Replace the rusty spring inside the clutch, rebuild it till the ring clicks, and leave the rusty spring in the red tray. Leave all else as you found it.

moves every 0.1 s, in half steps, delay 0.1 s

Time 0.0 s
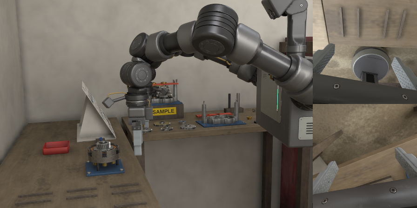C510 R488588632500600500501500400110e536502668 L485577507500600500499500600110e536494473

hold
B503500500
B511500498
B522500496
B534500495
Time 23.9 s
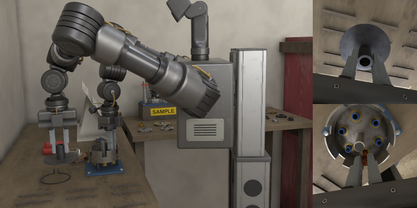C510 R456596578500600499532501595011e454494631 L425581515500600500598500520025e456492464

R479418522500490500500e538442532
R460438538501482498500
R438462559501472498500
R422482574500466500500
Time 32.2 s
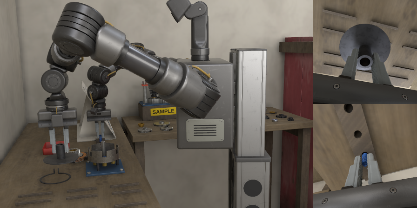C510 R432608664500600500401500488011e475515699 L425581515500600500598500520025e456492464

R507442473500520500500
R512450457500530500500
R517460446500536500500
R519468440500540500500
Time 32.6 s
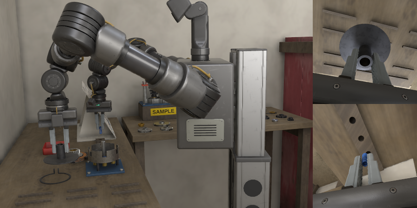C510 R433597657500600500400500503011e476509697 L425581515500600500598500520025e456492464

R519474440500540500500
R516478440500542500500e482472467
R516482440498542499500e485460459
R517484438498542499500
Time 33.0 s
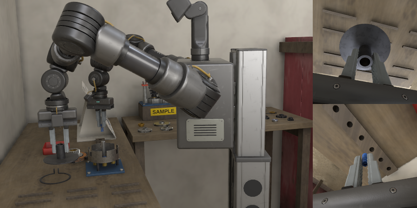C510 R437592645500600501405500531011e472504692 L425580515500600500598500520025e456492464

R519486440500540500500
R519486440500540500500
R519488440500542500500
R517490438498542499500
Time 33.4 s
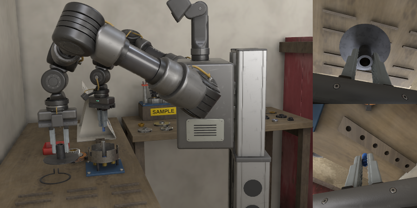C510 R440589633500600501418500557011e469499684 L425581515500600500598500520025e456492464

R517490438498542499500
R517490438500542500500
R518492441500542500500e481484452
R518494441500540500500
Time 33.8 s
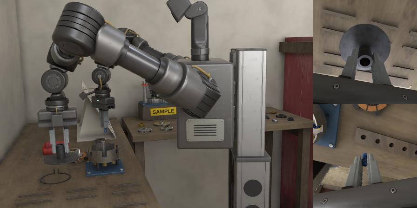C510 R444587620500600500438500578011e464497676 L425581515500600500598500520025e456492464

R516494440500540500500
R517494438500542500500
R519494440500542500500
R519496440499540502500
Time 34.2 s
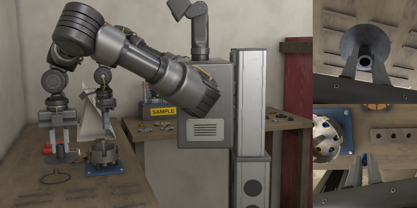C510 R447586608500600501463500593011e460495665 L425581515500600500598500520025e456492464

R518498441499540502500
R516498440500542500500
R517498438498542499500
R517500438498542499500
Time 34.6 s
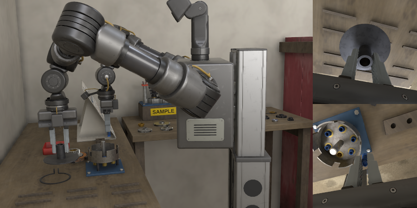C510 R451586596500600500490500600011e457495655 L425581515500600500598500520025e456492464

R519500440500542500500e490496441
R518502441500540500500e493496441
R515504444500538500500
R513514455500530500500
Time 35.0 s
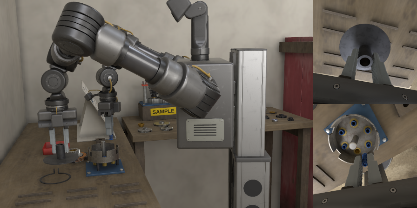C510 R454586584500600500519500598011e455494643 L425581515500600500598500520025e456492464

R509526474500520500500
R504534488
R502538497
R501530498499500502500
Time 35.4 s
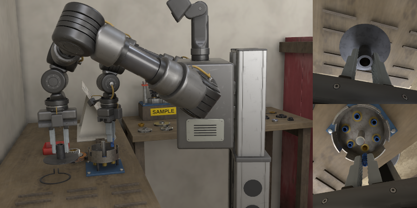C510 R456591578501600500531500595011e452498635 L425581515500600500598500520025e456492464

hold
hold
hold
R500504503
R500510503
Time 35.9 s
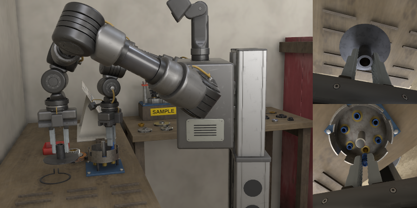C510 R456594578500600500531500595011e451501635 L425581515500600500598500520025e456492464

R500520503500502500500
R500526500
R500530500
R500530500
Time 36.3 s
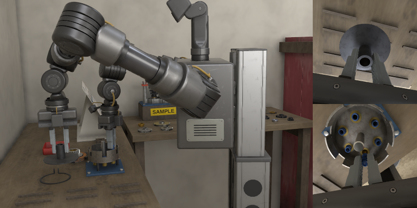C510 R456598579500600500532500595011e450504634 L425581515500600500598500520025e456492464

R502532501
R502530501
R502522501
R500514500
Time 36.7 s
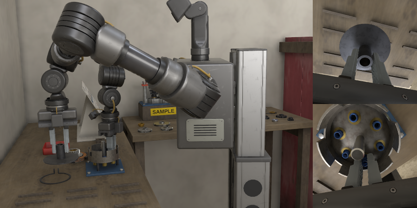C510 R456604579500600500532500595011e448509633 L425581515500600500598500520025e456492464

R500506500
hold
hold
R502500501500500500511
hold
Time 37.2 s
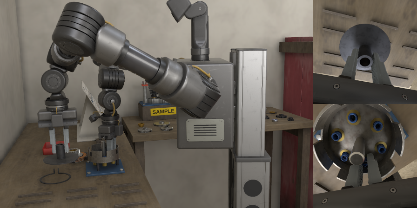C510 R456606579500600500532500595011e447510633 L425581515500600500598500520025e456492464

hold
hold
R500498500
R500488500
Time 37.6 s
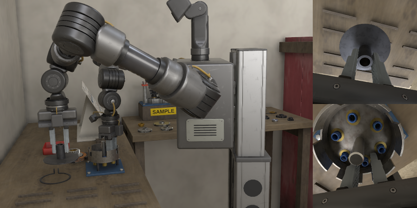C510 R456606579500600500532500595022e447510633 L425581515500600500598500520025e456492464

R500474500 L502498501
R502452501e515460503 L505496514
R500434500500500500540e520446510 L511496530
R494430505500502500540e523446516 L519494556
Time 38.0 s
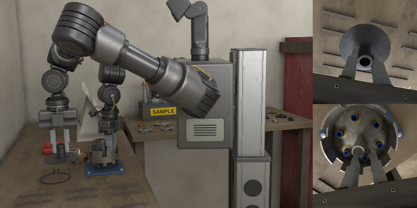C510 R456600579500600500532500595022e449506634 L426581516500600500598500520025e456492465

R481436516500506500540 L527494579
R458450534500514500540 L533492595
R436466548501522498527 L534494603e480486582
R421484559501528498500 L534494606e483486589
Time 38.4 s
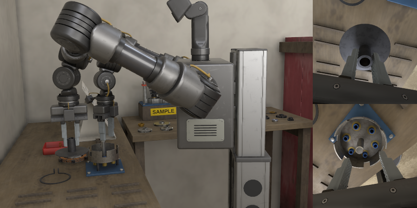C510 R450588583500600500538500592061e453497639 L431580532500600500598500520025e452490475

R414500564500530500500 L534496606e486490591
R412512567499530502500 L536496605e489494593
R414520564500528500500 L537496603e492498593
R414528561500528500500 L537496603e497500594
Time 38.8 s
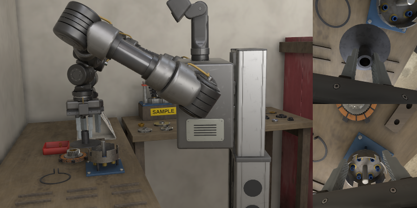C510 R432588596501600500556500583066e453499649 L438579554500600500598500520025e449488494

R415536560502528501500 L537500603e501502597
R422542557500528503500 L533504598e507504593
R435544549500524503500 L529506590e508506585
R454542533502516501500 L522508565
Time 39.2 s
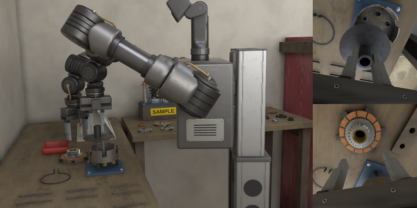C510 R416595608501600500571500570066e452505654 L445580574500600500598500520025e449488513

R476532517502508501500 L515510541
R490516503 L507506515
hold
R501500498
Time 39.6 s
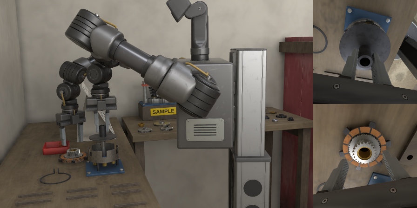C510 R411601611500600500575500566066e450510654 L448582582500600500598500520025e450490523

hold
hold
R501508498 L501504498
R501520498 L501510498
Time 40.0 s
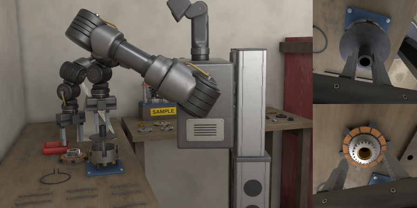C510 R411601611500600500575500566066e450511654 L448582582500600500598500520025e450490523

R501538498 L501520498
R500546500 L498526499
R502544501 L500530500
R502530501 L500532500
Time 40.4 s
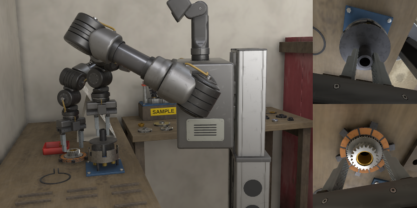C510 R411609611500600500575500566066e448515654 L448586581500600500598500520025e448493523

R500516500 L502532501
L502532501
R501500498 L502530501
L502530501
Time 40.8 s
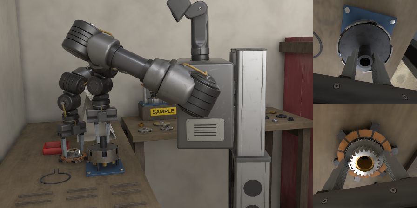C510 R411612611500600500575500566066e448518654 L448593581500600500598500520025e446497524

L502522501
L502514501
L502506501
hold
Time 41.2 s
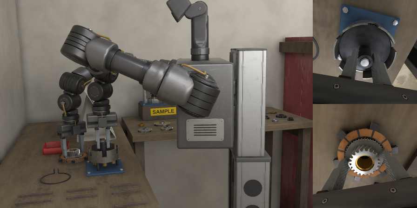C510 R411612611500600500575500566066e448518654 L448598581500600500598500520025e444501525

hold
R502500501498500499460
R502500501498500499460
R500500500500500500460
R500498500499500502460
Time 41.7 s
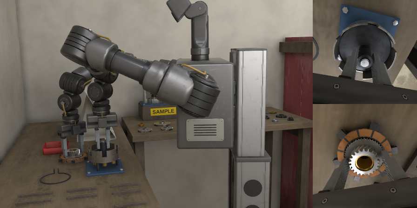C510 R411612611501600500575500566055e448518654 L448598581500600500598500520025e444502525

R500498500499500502490
R500498500500500500490
R500500500502500501490
hold
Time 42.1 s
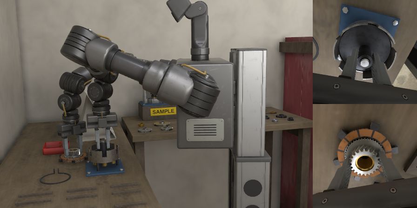C510 R411612611501600500575500566051e448518654 L448598581500600500598500520025e444502525

hold
hold
hold
L502500501500500500514
hold
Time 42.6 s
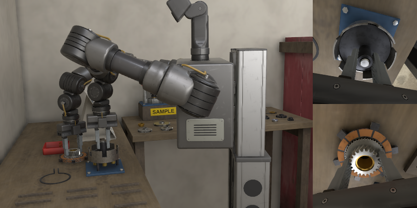C510 R411612611500600500575500566051e448518654 L448598581500600500598500520025e444502525

hold
hold
R500496500 L500494497
R500490500 L500482497e508482499
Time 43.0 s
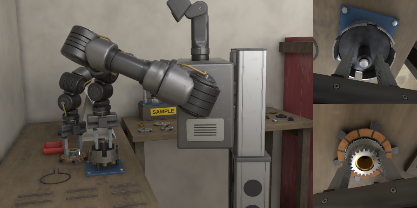C510 R411612611500600500575500566051e448518654 L448598581500600500598500520039e444502525

R500476500 L500468500500500500492
R502460501 L502454501
R506442499 L501452491
R514424498e515450506 L495460476
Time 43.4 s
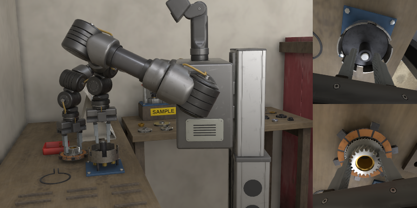C510 R411608611500600500575500566051e448516654 L447591581500600500598500520031e446497524

R526416494e520442510 L483478456
R540414492e524442515 L465494433
R555420485e529436511 L447508423
R569426476e534428505 L432518426
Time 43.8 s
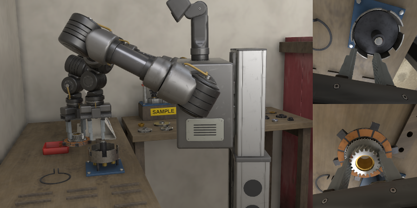C510 R417593610500600500575500566051e452506657 L442587571500600500598500520031e446493516

R579434466e530436499 L420526443
R583442454e521450491 L413534464
R581452442e515460476 L407538489
R574464432e508470461 L405542513
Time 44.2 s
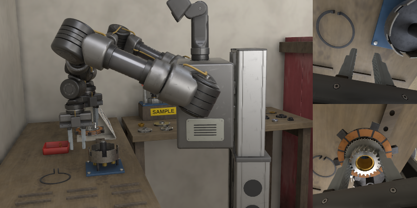C510 R433581602499600500575500566051e458494657 L426593561501600500598499520031e443498506

R563476427e501480451 L412540530
R552484424e495486442 L420538543
R539494432e491494444 L440532543
R527504445e491502451 L463526535
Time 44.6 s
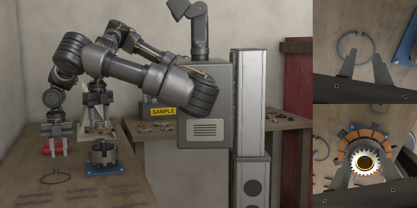C510 R444578588500600500575500566051e458490648 L408601567501600500598499520031e441506516

R517510463e493506465 L483516520
R508510479e495506479 L496508509
R504504491e497504490
R502498497e500500497
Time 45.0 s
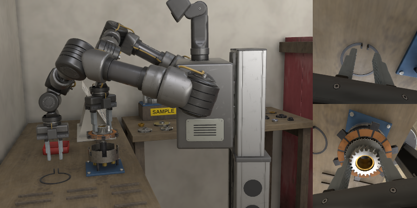C510 R447581582500600500575500566051e456491640 L404604570500600500598500520031e440511524

Re501498498
hold
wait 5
R501498498 L501508498
R501504498 L501522498
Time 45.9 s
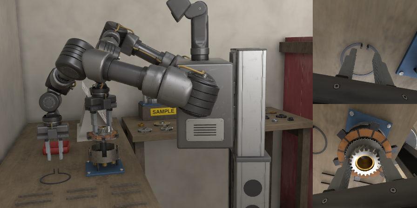C510 R447581581500600500575500566051e455492640 L404604570500600500598500520031e440511524

R501514498 L501540498
R501518498 L502550501
R501516498e495510496 L502546501
R503508500e498504499 L502532501
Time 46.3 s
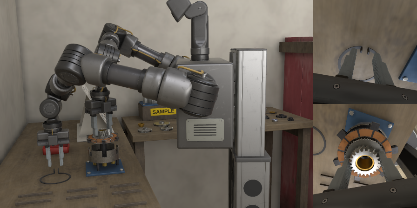C510 R447585581500600500575500566051e454494639 L404611570500600500598500520031e439516524

Re498502499 L503516500
hold
R502502501 L500500500
L500498500500500500469
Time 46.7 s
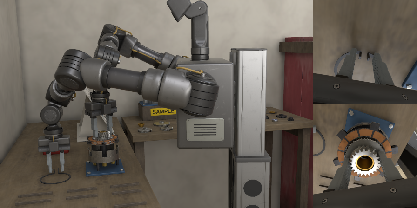C510 R447586581499600500575500566051e454495638 L405616570500600500598500520031e438519524

hold
hold
hold
hold
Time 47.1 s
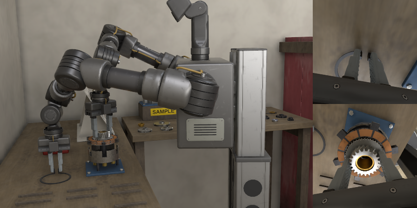C510 R447586581500600500575500566051e454495639 L405616570500600500598500520018e438519524

hold
hold
hold
hold
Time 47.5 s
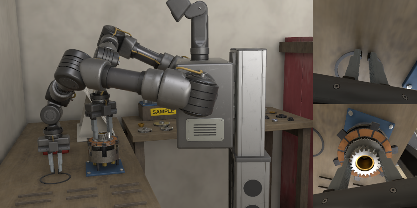C510 R447587581500600500575500566051e453496639 L405616570500600500598500520018e438519524

R501498498
R501506498e500502497
R501516498e495510496
R502522501e492516497
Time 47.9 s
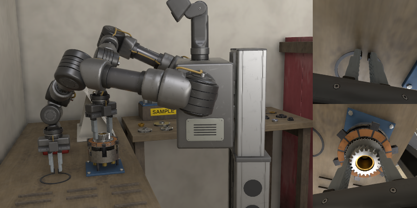C510 R447588581500600500575500566051e453496638 L405616570500600500598500520018e438519524

R502526501e491520496
R502524501e492518497
R501518498e495514496
R501510498e498508496
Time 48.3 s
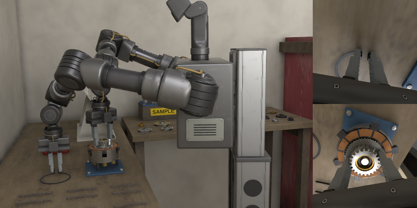C510 R447594581500600500575500566051e451501638 L405616570500600500598500520018e438519524

Re500502497
hold
hold
hold
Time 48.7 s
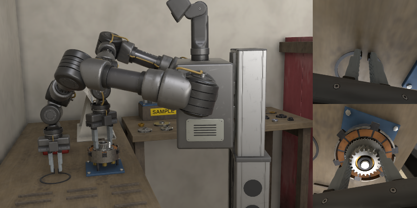C510 R447596581500600500575500566051e450502637 L405616570500600500598500520018e438519524

R503500500500500500515
hold
hold
L500500500
R499494502
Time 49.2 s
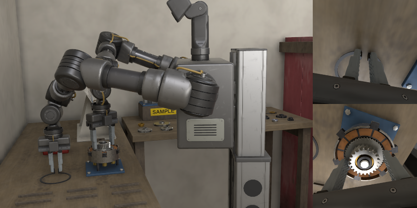C510 R448596581500600500575500566066e450502637 L405616570500600500598500520018e438519524

R500482500
R499468502500500500540e512472504
R500458503500500500540
R495454521500500500529 L500494500
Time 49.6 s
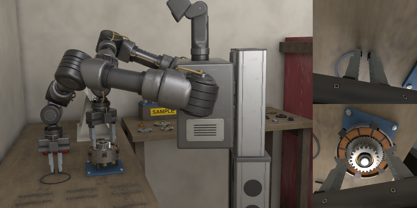C510 R447593581500600500575500566080e451500638 L405616570500600500598500520018e438519524

R489460549 L500482500
R475468576 L502466501
R462472594 L503450502
R449472599 L511430508e514448498
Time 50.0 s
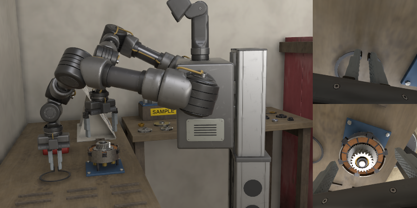C510 R445585589500600500575500566109e455494647 L405613570500600500598500520018e439517524

R439474594 L527412514500500500500e521432495
R429476585 L546408526502500501500e524430495
R421478579 L561414534504500501500e522438496
R414480568 L576428542
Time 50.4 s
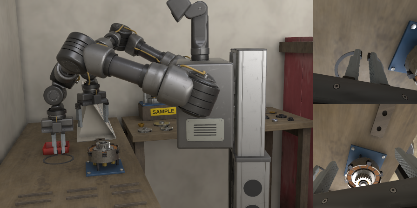C510 R433580609500600500575500566109e460493662 L410597573499600501598501520018e442505523

R409482558e500494493 L582442547506500499500
R421486542 L589456552506500499500
R440490526 L595466553506500499500
R466494510 L593480552506500502500
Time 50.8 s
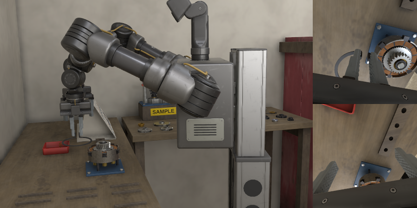C510 R416576621501600500575500566109e460492662 L426584583499600504598500520018e446496523

L589496552506500502500
R497498500 L570514540e506504526
R500500500 L542530523e499514522
L517540510501500498500e492522511
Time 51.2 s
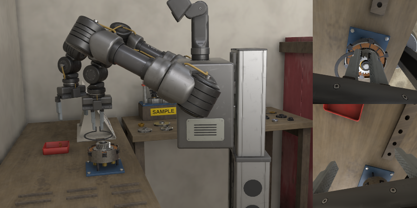C510 R411575622500600500575500566109e459493660 L443583593497600508598501520018e448495528

L503540502
L498530499
L500514500
hold
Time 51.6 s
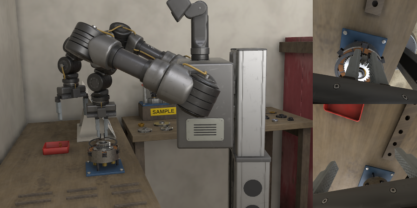C510 R411576622500600500575500566109e459493660 L445590594498600508598500520018e447499530

hold
hold
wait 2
L498500499
hold
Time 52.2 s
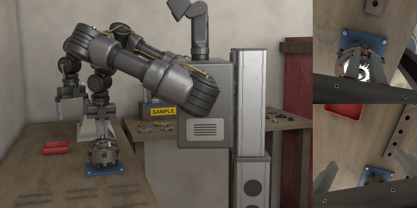C510 R411576622500600500575500566109e459493660 L445590594498600508598500520018e447499530

hold
hold
L501504498501500498500
L501510498
L501512498
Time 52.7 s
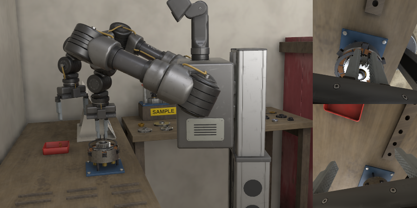C510 R411576622500600500575500566109e459493660 L445591594498600509598500520018e446500530

L500512500
L501510498
L501508496496500499500
L502508494491500499500
